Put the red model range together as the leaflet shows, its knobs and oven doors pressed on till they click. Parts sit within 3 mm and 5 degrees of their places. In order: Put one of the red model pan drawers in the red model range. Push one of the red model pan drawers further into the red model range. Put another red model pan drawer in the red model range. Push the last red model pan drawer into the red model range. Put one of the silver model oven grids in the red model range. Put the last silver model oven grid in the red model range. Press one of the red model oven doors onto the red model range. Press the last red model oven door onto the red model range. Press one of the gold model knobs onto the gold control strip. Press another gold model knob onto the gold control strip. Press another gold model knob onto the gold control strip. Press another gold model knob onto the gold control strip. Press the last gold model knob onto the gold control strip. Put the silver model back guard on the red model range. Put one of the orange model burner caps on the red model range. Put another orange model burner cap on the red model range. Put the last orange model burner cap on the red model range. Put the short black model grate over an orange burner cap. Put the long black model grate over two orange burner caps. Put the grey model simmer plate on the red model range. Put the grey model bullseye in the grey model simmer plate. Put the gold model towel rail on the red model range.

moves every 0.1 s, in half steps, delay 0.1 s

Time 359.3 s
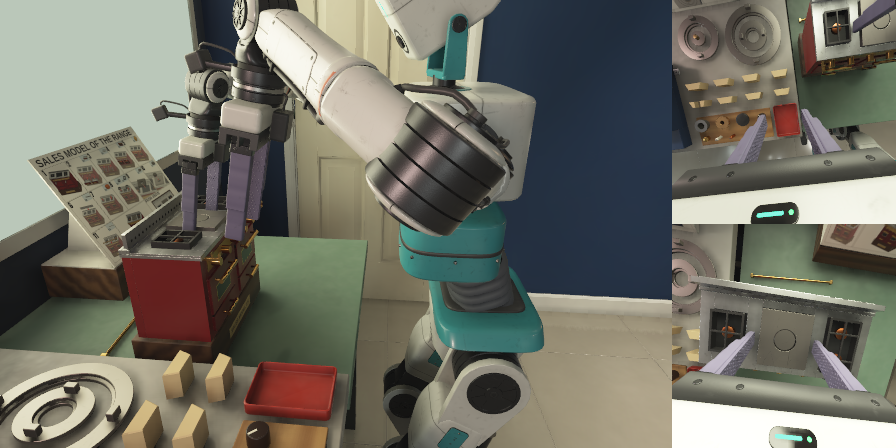C521 R431578462483598502513500599104e488517520 L467554394480598503513500599062e518518335

R502484500
R506466498
R510450499
R508452499
R506462500
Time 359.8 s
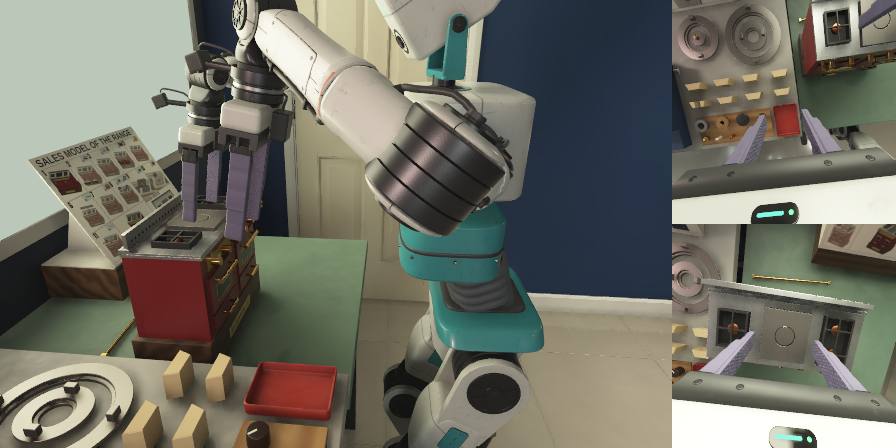C521 R432571462483599501513501599104e489514520 L467554394480598503513500599062e518518335

R504480500
R502494500
hold
hold
R510500499502492498500
R526498494502482496500
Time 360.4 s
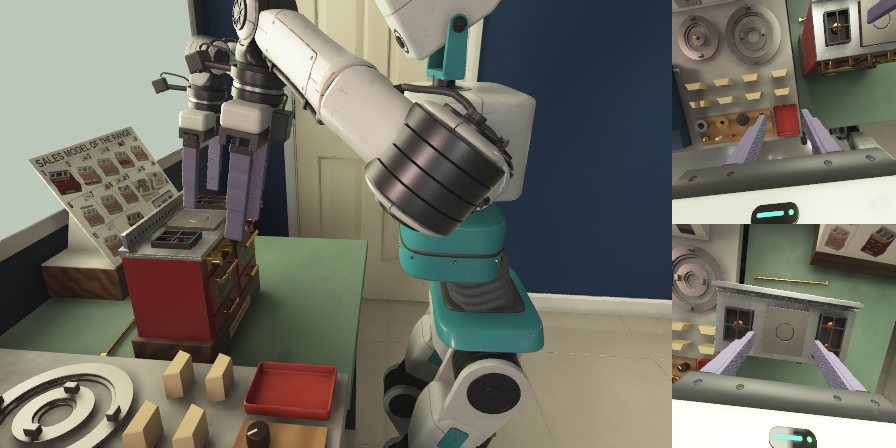C521 R433566462483599502513501599104e490512519 L467554394480598503513500599062e518518335

R557496486502474494500
R586496480505468492500e506482522
R602494475505468492500
R610494473503468490500
R612494474503468490500
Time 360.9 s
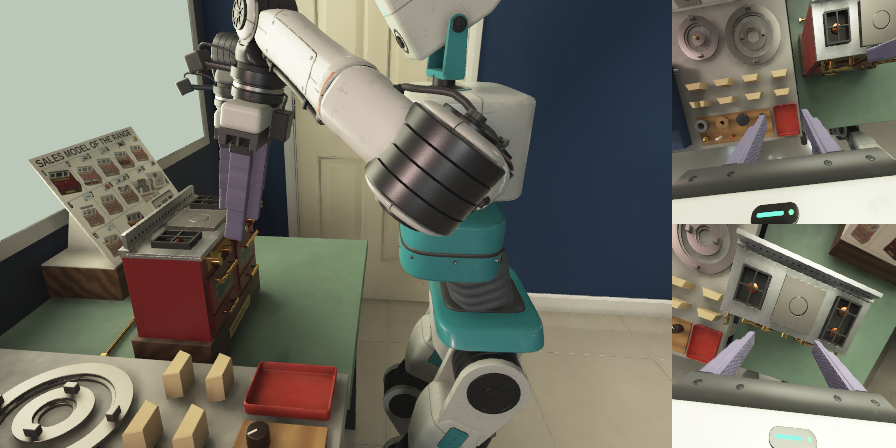C521 R451565457487599501488497599104e491509524 L467554394480598503513500599062e518518335

R612494474503468492500
R614494472503468492500e505488492
R612496472503468490500e505488486
R606496473501466490500e503494482
R596494476501466490500e501498480
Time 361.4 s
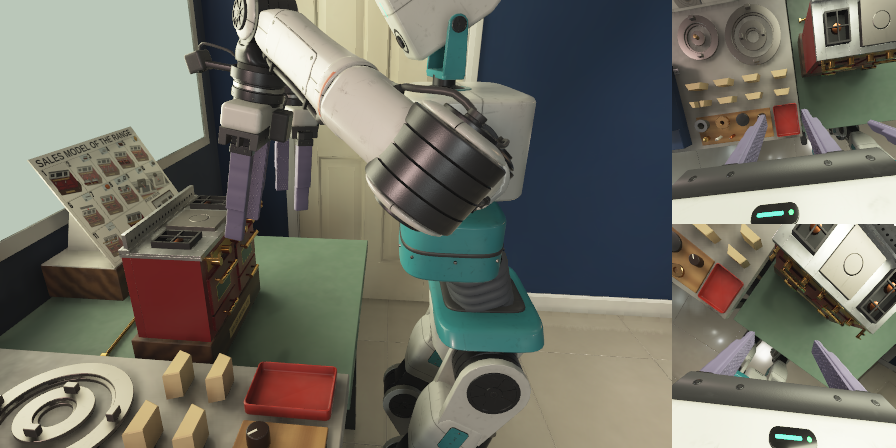C521 R482564450494600501458497591104e492506524 L467554394480598503513500599062e518518335

R569496483501472492500
R539498491500480494500
R516500495500490494500
hold
hold
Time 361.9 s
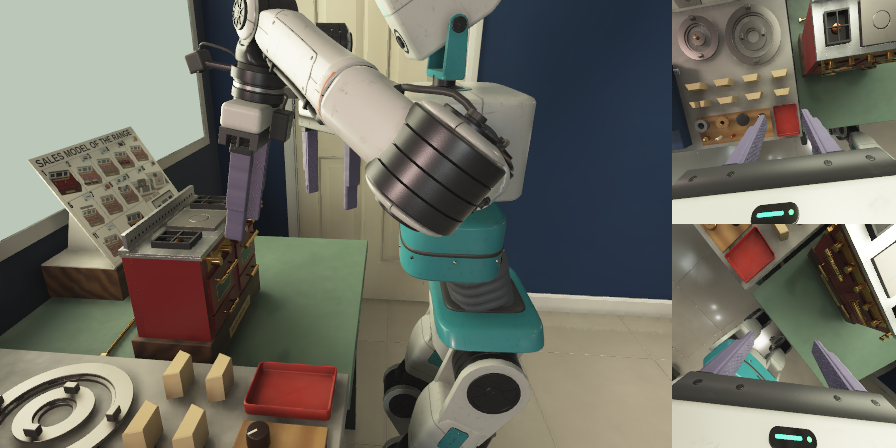C521 R498563446499600501439499579104e492506520 L467554394480598503513500599062e518518335

hold
hold
L500502500504498498500
L500504498510496499500
L499508492518492497500
L499510488524488496500e525546480
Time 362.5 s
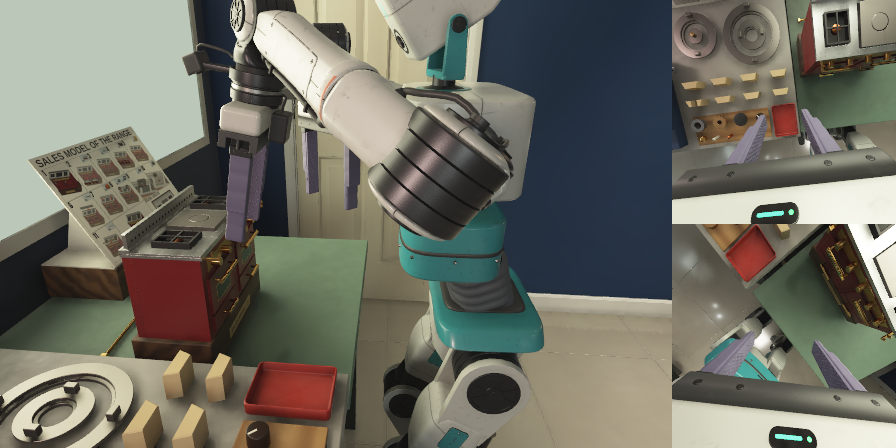C521 R498563446500600500439500579104e492507520 L467555394481598506511496599062e519519334

L499510480530484496500e536554478
L500510470532478496500e554552476
L501506456534474498500e568552479
L504504440532468498500e577550481
Re502496500 L509500426530464500500e591538486
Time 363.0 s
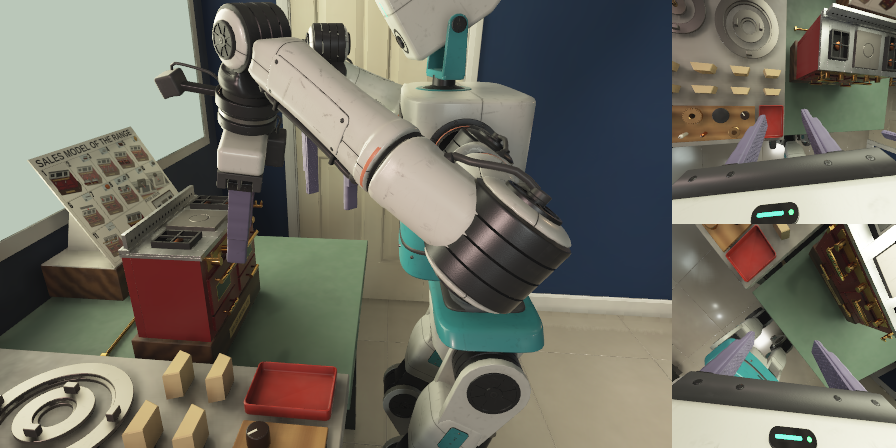C521 R498563446500600500439500579104e492507520 L467557387481593530493468595062e531533328

L514496413526460504500e603522491
R500500502 L521488393522454505500e618510498
L530478390514456507500e612492508
Re500496500 L533472396506458506500e601478515
L537466402500460506500e593468522
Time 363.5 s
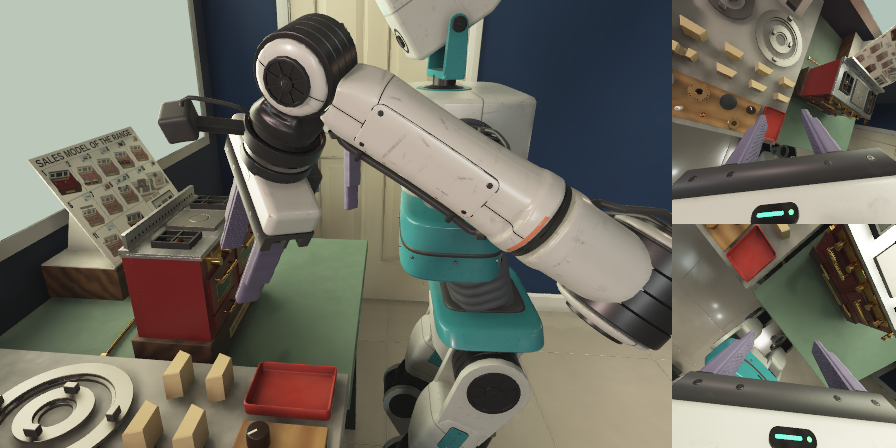C521 R498563446500600501439500579104e492506520 L471555362463584540462447576062e559538327

L540460413496464506500e580462526
L539458425494470506500e570456529
L532458438492476505500e556458528
L525462454490482505500e542464525
L518472469492488503500e527472518
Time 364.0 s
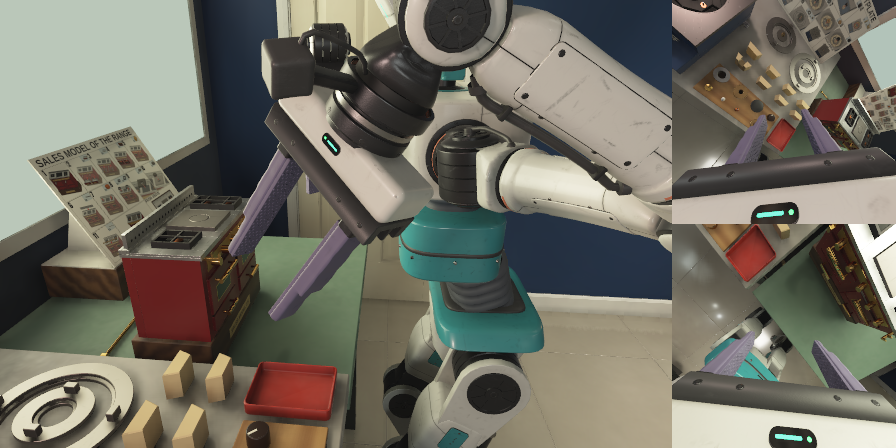C521 R498563446500600501439500579104e492506520 L482544339448582523443447563062e580527334

L511484483496492502500e515484511
hold
hold
L500500500
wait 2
B497500496
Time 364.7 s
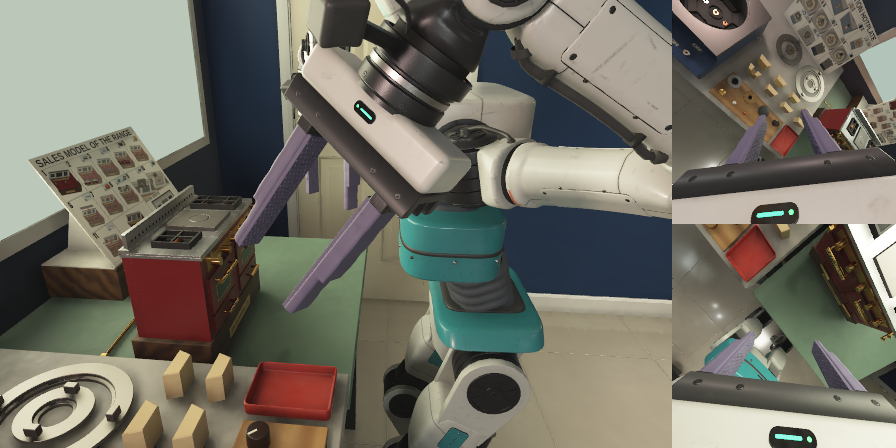C521 R498563446500600501439500579104e492506520 L485540335445582516440448561062e585523337

B493500487
B487500477
L500498502 B481501468
B475501460
R502500500 L500500500 B470501451
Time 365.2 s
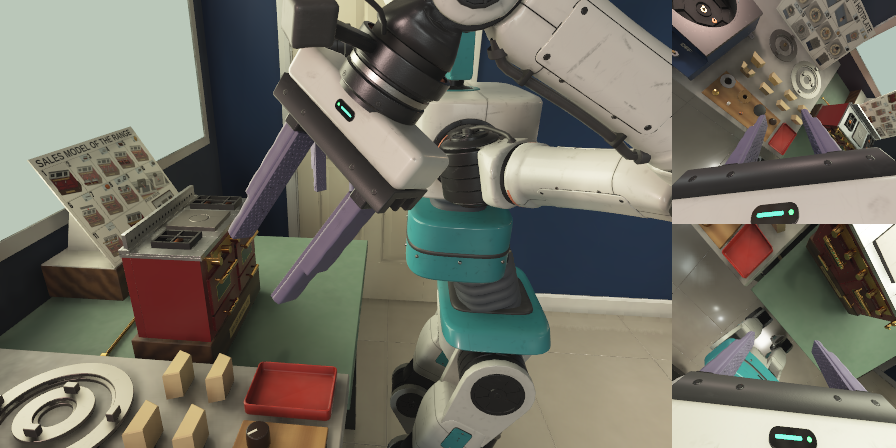C521 R502563450500600500444500583104e501506524 L481540340446582520444448565062e582523335

B466501444
L500500502 B462502437
B459503432
R500500500 L500500500 B456503428
B454503424
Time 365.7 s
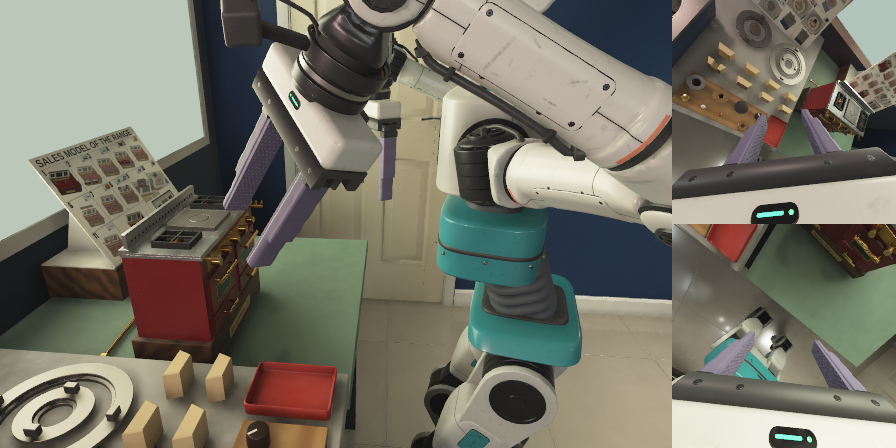C521 R520563460500600500464500593104e536506533 L475540358452582531460448575062e572523331

B453504422
B453504421
B453504421
B454503422
B455503425
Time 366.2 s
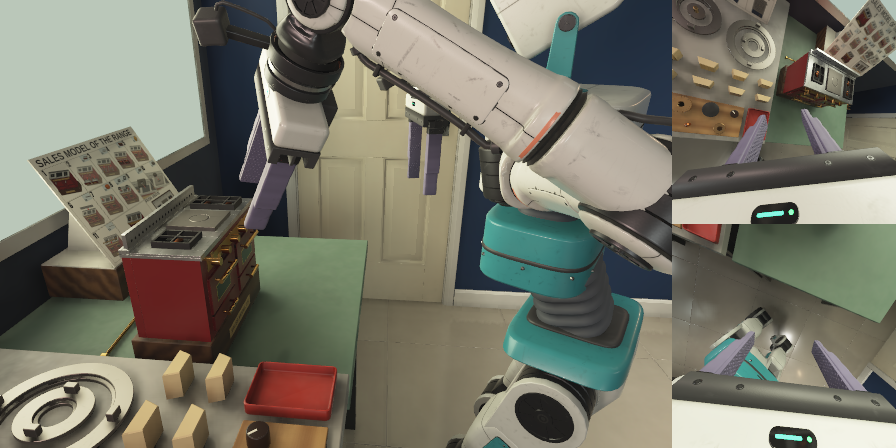C521 R547563467500600500493500600104e583506532 L473540383464582544484448584062e557523328

B457503429
B460503434
B464502440
B468501446
L500500500 B473501454
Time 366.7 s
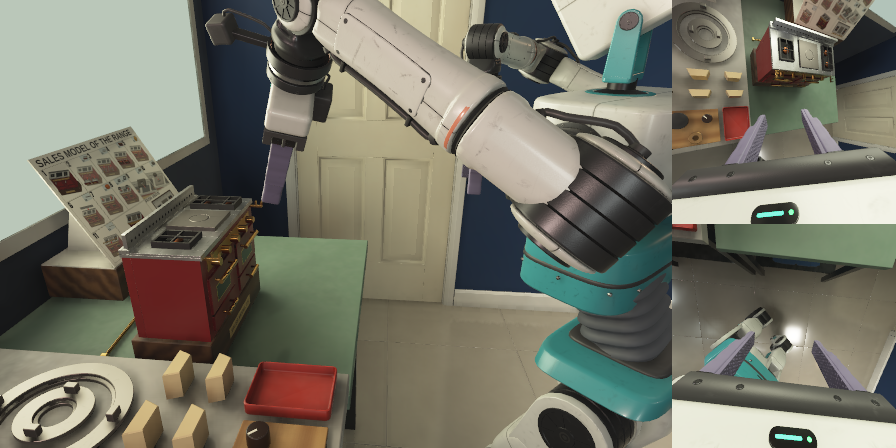C521 R571563467500600500520500598104e623506519 L478540404477582552507448585062e545523329

B478501462
R498500500 B483501471
R498500500 L498500500 B488500481
B494500491
L500500498 B502500493
